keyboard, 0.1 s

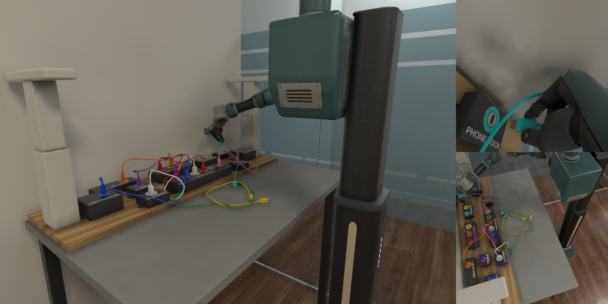R -45 284 1456, 36 81 46, -69 -10 72, 3, tips 10 33 126, 15 59 127, 7 44 65, -10 42 58, -21 40 53. Base. Camera 402, 0 23 97, 100 1 0

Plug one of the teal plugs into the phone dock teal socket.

> d10 r4 s5 k2 j2 x3
